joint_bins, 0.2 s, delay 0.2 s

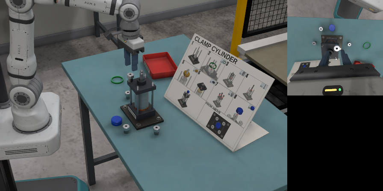R joints 11 2 100 0 78 144, 475 -81 234, 0 -1 -100, -43 90 -1, 37. Torso joints 390. Camera 336 -1386 1027, 12 81 -58, 99 -14 0

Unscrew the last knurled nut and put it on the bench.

127 129 133 127 122 134 31 128
